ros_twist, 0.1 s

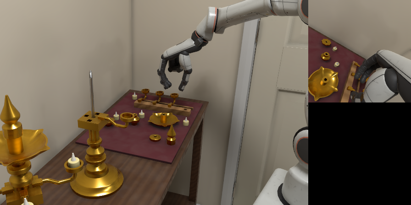R 623 -169 871, 0 1 -100, 99 12 0, 36, tips 21 37 177, 33 95 178, 9 95 178, -14 57 94, -31 56 85. Base. Camera -2 868 1345, 52 -75 -42, -82 -58 2

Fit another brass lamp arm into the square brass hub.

twist: {linear: {x: 0.058, y: -0.204, z: -0.079}, angular: {x: 0.03, y: -0.01, z: 0.40}}
gripper: {position: 0.036}
thumb: {thumb_x: 0.000, thumb_y: 0.000, thumb_z: 0.000}
index: {index_x: 0.000, index_y: 0.000, index_z: 0.000}
middle: {middle_x: 0.000, middle_y: 0.000, middle_z: 0.000}
ring: {ring_x: 0.000, ring_y: 0.000, ring_z: 0.000}
little: {little_x: 0.000, little_y: 0.000, little_z: 0.000}
cmd_vel: {linear: {x: 0.000, y: 0.000}, angular: {z: 0.00}}
